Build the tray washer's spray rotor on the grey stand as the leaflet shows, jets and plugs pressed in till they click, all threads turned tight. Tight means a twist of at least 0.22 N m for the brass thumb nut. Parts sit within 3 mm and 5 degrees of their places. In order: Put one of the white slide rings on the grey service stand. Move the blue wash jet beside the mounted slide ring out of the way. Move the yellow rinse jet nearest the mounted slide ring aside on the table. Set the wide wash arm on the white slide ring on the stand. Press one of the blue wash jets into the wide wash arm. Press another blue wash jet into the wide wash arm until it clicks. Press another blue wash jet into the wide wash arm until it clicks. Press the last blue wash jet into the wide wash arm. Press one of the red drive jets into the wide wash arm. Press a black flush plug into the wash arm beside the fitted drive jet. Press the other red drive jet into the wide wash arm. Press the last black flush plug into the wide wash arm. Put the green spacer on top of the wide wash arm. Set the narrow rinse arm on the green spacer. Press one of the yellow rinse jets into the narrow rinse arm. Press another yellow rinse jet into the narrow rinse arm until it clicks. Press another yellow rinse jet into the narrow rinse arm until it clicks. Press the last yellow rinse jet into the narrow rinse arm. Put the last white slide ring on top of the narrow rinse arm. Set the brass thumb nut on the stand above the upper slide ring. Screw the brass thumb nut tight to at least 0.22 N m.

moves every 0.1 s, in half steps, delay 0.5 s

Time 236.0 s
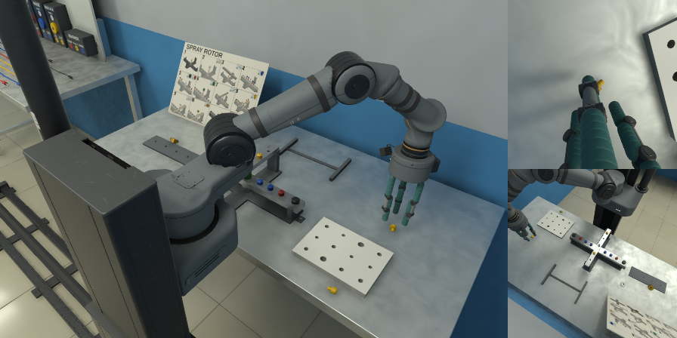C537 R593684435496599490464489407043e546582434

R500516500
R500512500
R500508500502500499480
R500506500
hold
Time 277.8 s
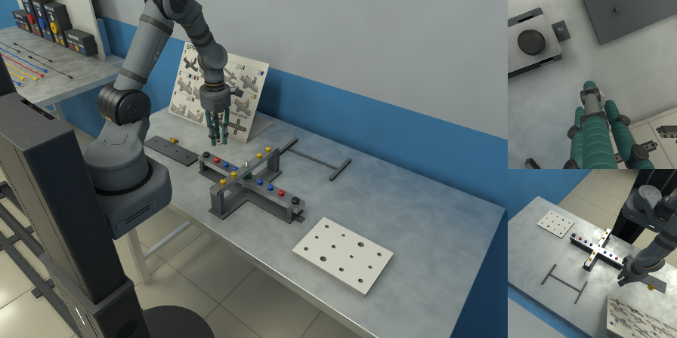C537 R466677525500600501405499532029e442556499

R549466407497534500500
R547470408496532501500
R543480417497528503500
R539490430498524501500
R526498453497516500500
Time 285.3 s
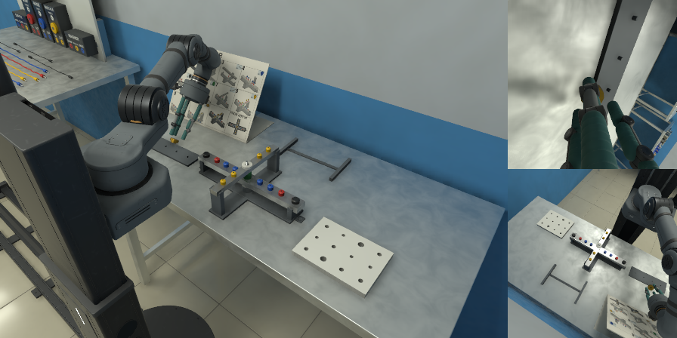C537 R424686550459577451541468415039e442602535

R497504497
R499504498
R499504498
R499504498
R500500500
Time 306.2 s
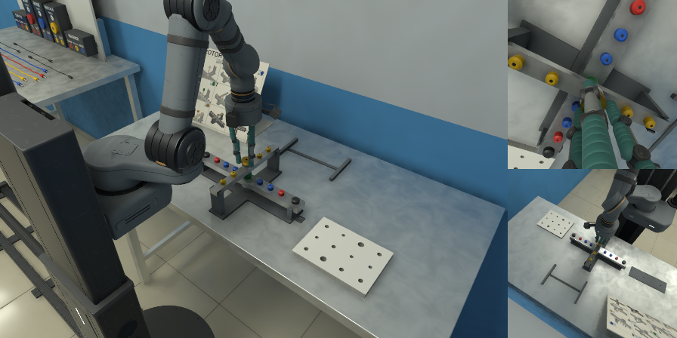C537 R490663475503600499447502585032e467546442

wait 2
R499500498502546499500
R499500498502592499500
R499500498502608499500e500502497
R497500500503608497500
R497500500503608497500
R497500500503608497500
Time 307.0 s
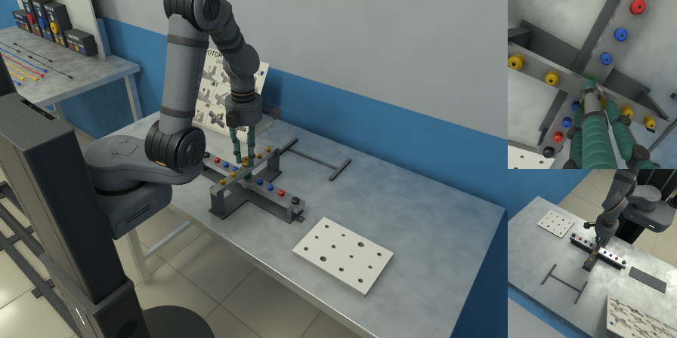C537 R490663475503600499447502585031e467546442

R497500500504608499500
R497500500504608499500
R498500501503608497500
R498500501503608497500
R498500501504608499500
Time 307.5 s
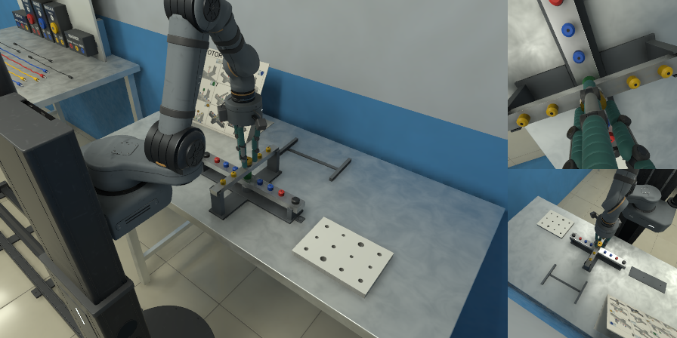C537 R490663475503600499538500593031e467546442

R498500501504608499500
R498500501503608497500
R498500501505608496500
R498500501505608496500e497500493
R498500501505608496500
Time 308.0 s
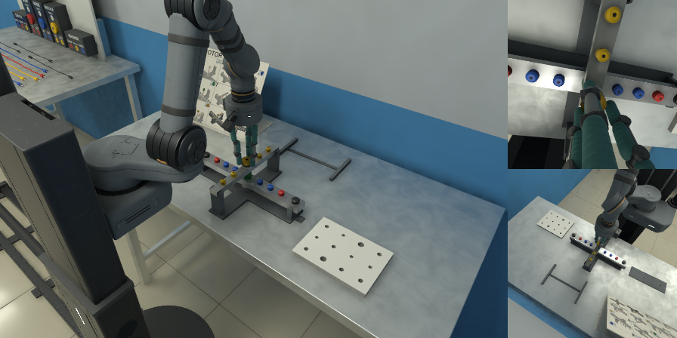C537 R490663475503600498600498506031e467546443

R498500501505608496500
R500500503503608497500
R500500503503608497500
R500500503505608496500
R501500502505608496500
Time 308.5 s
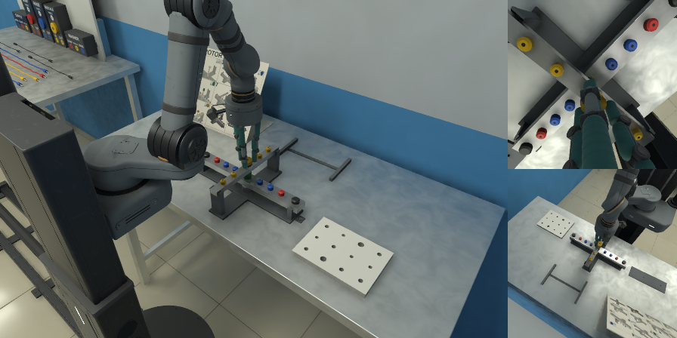C537 R490663475502600498565497424031e467546444

R501500502503606497500
R501500502503606497500
R501500502503608497500
R501500502503608497500e497498497
R500500500503608497500
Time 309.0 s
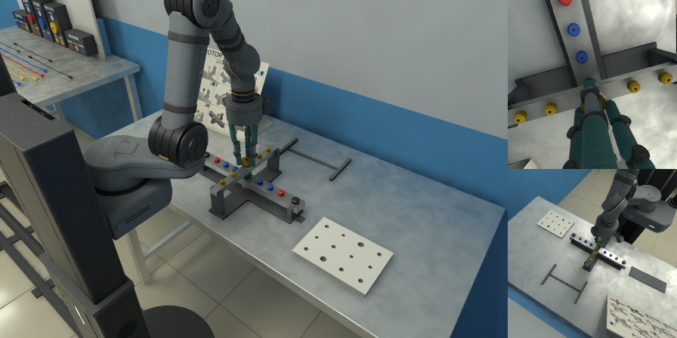C537 R490663475502600498469499405031e466545445

R500500500505608496500
R500500500502600496511
R500500500502562499500
R501500502502522499500
R502500499
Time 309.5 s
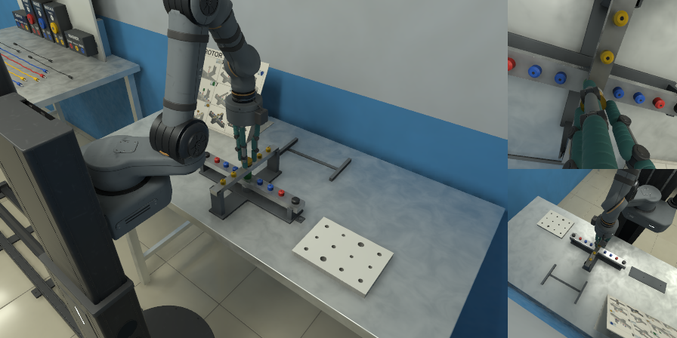C537 R490663475502600498401501486031e466545446

R500500500500492500500
R500500500498454501500
R500500500498414501500
R500500500498396501500
R500500500497392500500
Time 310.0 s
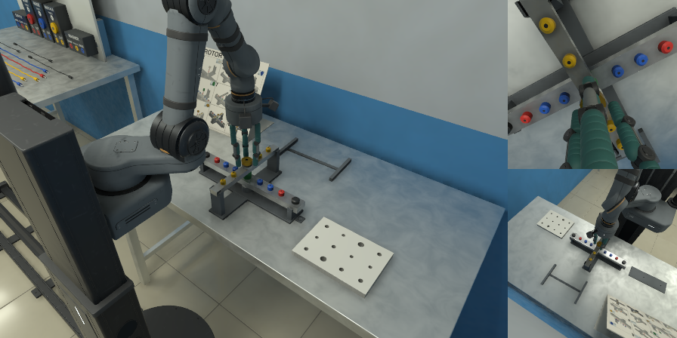C537 R490663475503600499410503543042e465544447

R500500500497392500500
R500500500497394503500
R499500498497394503500
R500500500498394501500
R500500500498392501500
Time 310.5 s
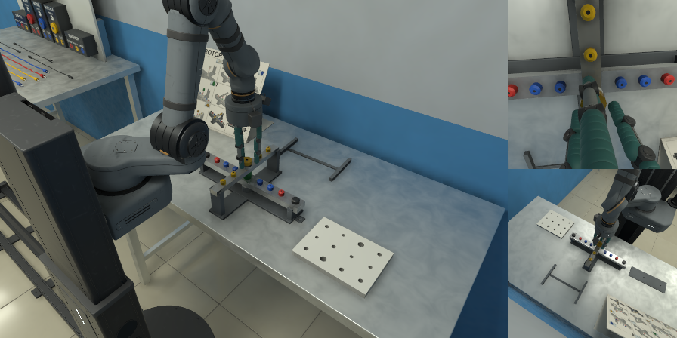C537 R490663475503600499400502491042e466544446

R500500500497392503500
R500500500497394503500
R500500500497394503500
R500500500498392501500
R500500500498392501500
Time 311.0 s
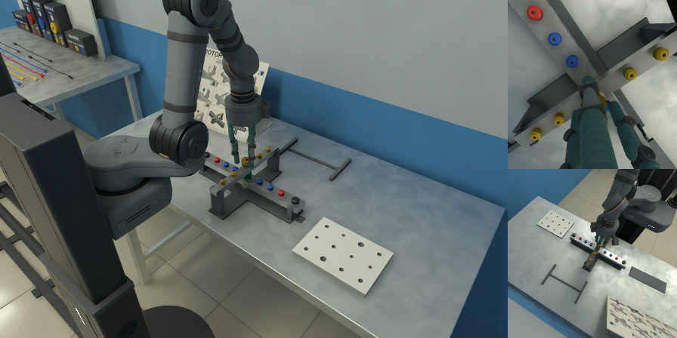C537 R490663475503600499465500406042e466545444

R500500500497394500500
R500500500496394501500
R500500500497392503500
R500500500497392503500
R500500500498394501500
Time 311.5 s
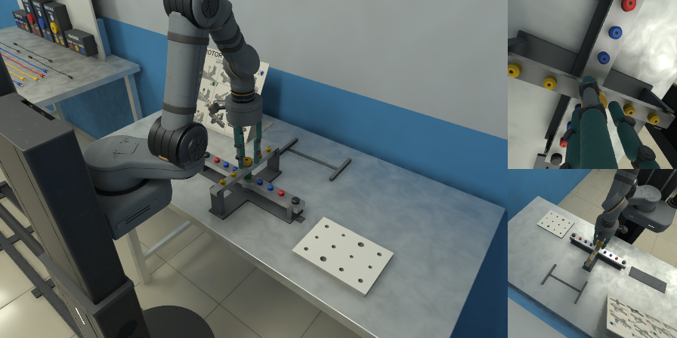C537 R490663475503600499562498421042e466545444

R500500500498394501500
R500500500496392501500
R500500500496392501500
R500500500497394503500
R500500500498394501500
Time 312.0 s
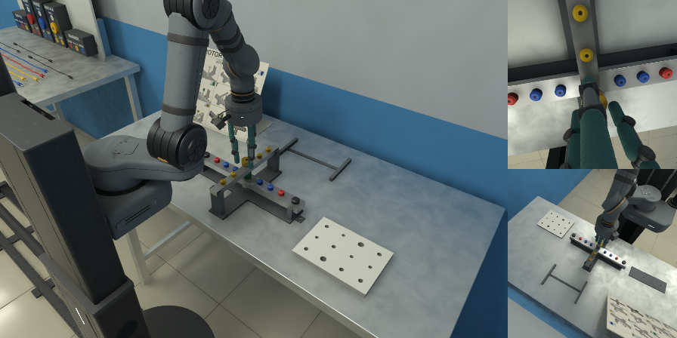C537 R490663475503600499599498511042e467546443

R500500500498394501500
R500500500498392501500
R500500500496392501500
R500500500497400500500
R500500500498438501500
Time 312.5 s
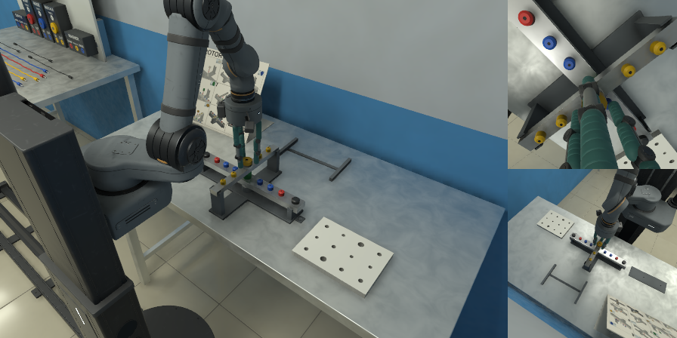C537 R490663475502600499543500590042e467546443

hold
R500500500500498500500
R500500500500500500478
R500500500
hold
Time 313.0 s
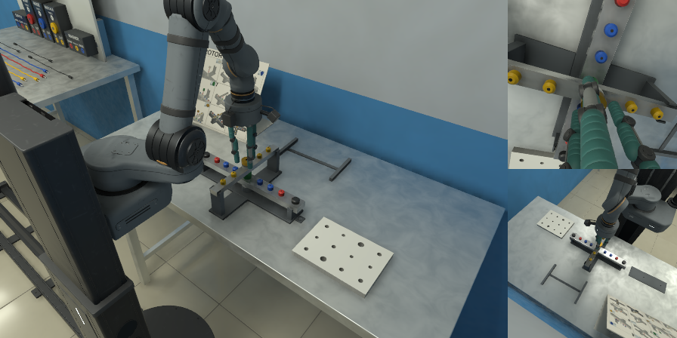C537 R490663475503600499456502590042e467546443

hold
hold
hold
hold
hold
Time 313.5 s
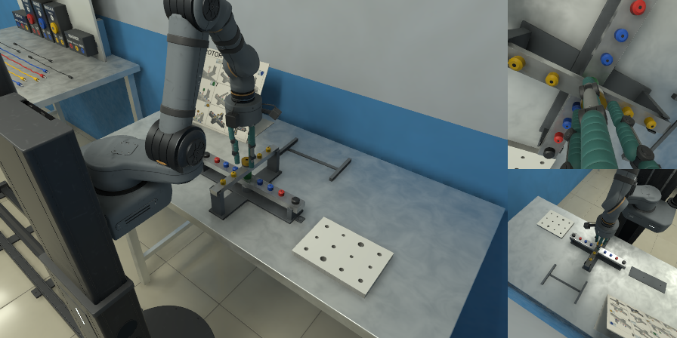C537 R490663475502600499448502585037e467546443

hold
hold
R500500500502546499500e499504493
R500500500503592497500
R500500500503606497500
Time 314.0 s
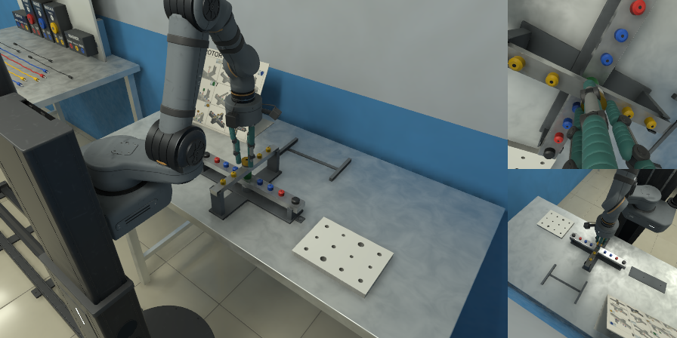C537 R490663475502600499448502585031e467546443

R500500500503606497500
R500500500503608497500
R500500500503608497500
R500500500503608497500
R500500500503608497500
R499500498503608497500
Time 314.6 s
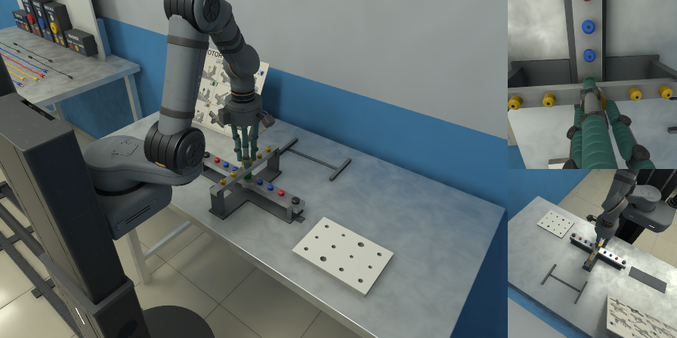C537 R490663475502600499519501598031e467547442

R499500498503606497500
R499500498503606497500
R499500498504608499500
R497500500504608499500e501502494
R497500500503608497500
